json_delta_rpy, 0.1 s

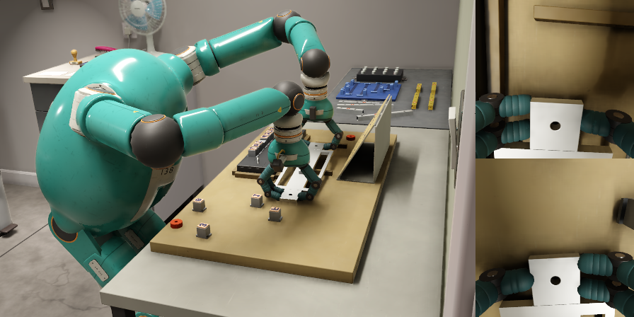R 512 -160 25, -1 7 -100, -100 0 1, 33, tips 0 -25 129, 12 25 129, -12 25 130. L 509 113 43, 0 7 -100, 100 1 0, 33, tips 0 26 129, 12 -24 130, -12 -24 130. Base. Camera 806 -1202 539, -34 87 -36, 94 35 -6

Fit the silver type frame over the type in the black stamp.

{"right": {"position": {"x": 0.0, "y": 0.1, "z": 4.0}, "grip": 0.15}, "left": {"position": {"x": 0.0, "y": 0.0, "z": 4.4}, "grip": 0.15}}
